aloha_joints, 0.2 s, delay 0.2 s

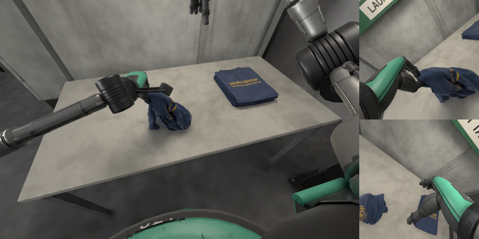R joints 87 36 -47 80 54 -97 29, 601 -221 465, 0 0 -100, 100 0 0, 96, tips 15 -12 123, 21 106 124, 4 106 125, -13 107 122, -28 104 102. L joints 65 34 -74 118 17 -76 71, 503 -10 261, 34 -12 -93, -92 17 -36, 1, tips 15 -35 125, 22 -52 126, 8 -51 126, -12 -47 122, -27 -85 110. Torso joints 343. Base. Head -15 48. Camera 93 -20 595, 62 -17 -77, -26 -97 1
[1.132, 0.586, -1.285, 2.057, 0.301, -1.324, 1.243, 0.01, 0.015, -0.035, 0.125, 0.022, -0.052, 0.126, 0.008, -0.051, 0.126, -0.012, -0.047, 0.122, -0.027, -0.085, 0.110, 1.516, 0.620, -0.814, 1.392, 0.951, -1.696, 0.505, 1.00, 0.015, -0.012, 0.123, 0.021, 0.106, 0.124, 0.004, 0.106, 0.125, -0.013, 0.107, 0.122, -0.028, 0.104, 0.102, 0.343, 0.000, 0.000, 0.000, -0.261, 0.838]

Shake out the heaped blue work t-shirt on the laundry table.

[1.244, 0.628, -1.202, 2.142, 0.328, -1.337, 1.177, 0.00, 0.020, -0.075, 0.104, 0.018, -0.027, 0.114, 0.005, -0.038, 0.119, -0.012, -0.047, 0.122, -0.028, -0.089, 0.109, 1.515, 0.621, -0.814, 1.393, 0.950, -1.695, 0.505, 1.00, 0.015, -0.012, 0.123, 0.021, 0.106, 0.124, 0.004, 0.106, 0.125, -0.013, 0.107, 0.122, -0.028, 0.104, 0.102, 0.343, 0.000, 0.000, 0.000, -0.261, 0.838]
